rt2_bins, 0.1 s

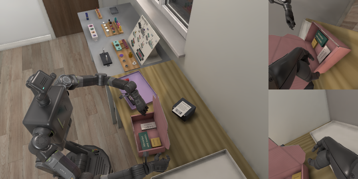R 703 -174 1084, 22 81 -55, 97 -26 0, 14, tips 15 26 124, 15 67 125, 7 43 74, -10 40 66, -22 39 59. L 573 196 1003, 45 12 -88, -27 96 -1, 28, tips 15 -16 124, 15 -75 125, 6 -43 74, -10 -40 66, -21 -39 60. Base. Camera 590 -699 2304, -6 65 -76, 100 7 -2

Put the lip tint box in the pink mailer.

0 128 128 128 128 128 128 218 128 128 128 128 128 128 128 128 128 128 128 128 128 128 128 119 145 127 128 128 128 194 127 133 129 127 123 129 127 128 129 128 128 128 129 128 129 128 128 128
